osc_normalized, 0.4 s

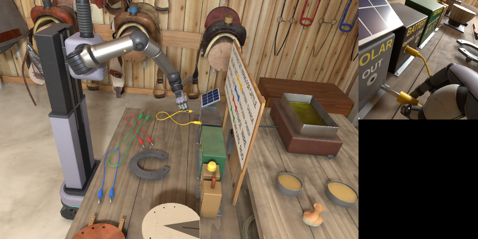R 582 -74 62, 47 0 -88, 0 -100 0, 4, tips 13 27 104, 13 50 105, 6 38 54, -9 36 48. Base. Camera 555 -1248 759, -1 84 -54, 100 6 7

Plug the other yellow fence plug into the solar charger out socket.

[0.055, 0.005, 0.008, 0.000, 0.001, -0.054, 1.00, 0.000, 0.000, 0.000, 0.000, 0.000, 0.000, 0.000, 0.000, 0.000, 0.000, 0.000, 0.000, 0.000, 0.000, 0.000]
